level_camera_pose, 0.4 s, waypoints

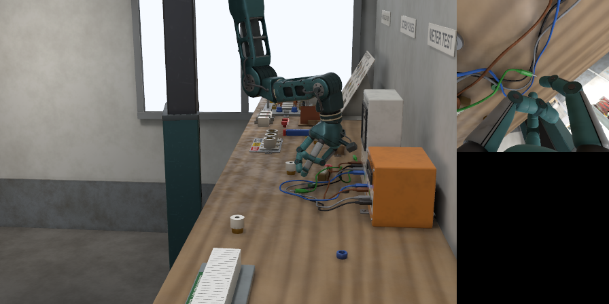R 207 482 1612, -49 86 -11, -84 -50 -19, 32, tips 0 30 106, 19 11 153, -18 10 152. Base. Camera 1398, 0 25 97, 100 2 0
R552620653451586489416450481032t500500500i500500500m500500500 B500500500

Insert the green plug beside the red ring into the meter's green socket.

R552634654444582488420443484032
